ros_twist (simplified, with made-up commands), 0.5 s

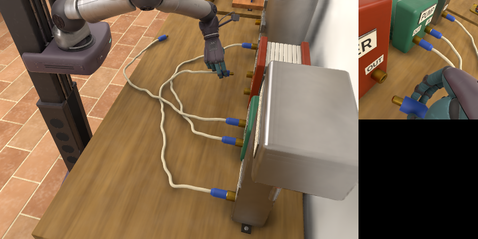R 620 44 110, 32 6 -95, 4 -100 -6, 19, tips 16 32 123, 23 66 125, 6 66 124, -10 42 56, -22 41 51. Base. Camera 544 -916 803, -7 70 -71, 99 10 0

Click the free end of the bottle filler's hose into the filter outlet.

twist: {linear: {x: 0.059, y: -0.044, z: -0.077}, angular: {x: 0.03, y: 0.01, z: -0.28}}
gripper: {position: 0.004}
thumb: {thumb_x: -0.002, thumb_y: 0.000, thumb_z: 0.001}
index: {index_x: 0.000, index_y: 0.000, index_z: 0.000}
middle: {middle_x: 0.000, middle_y: 0.000, middle_z: 0.000}
ring: {ring_x: 0.000, ring_y: 0.000, ring_z: 0.000}
little: {little_x: 0.000, little_y: 0.000, little_z: 0.000}
cmd_vel: {linear: {x: 0.000, y: 0.000}, angular: {z: 0.000}}
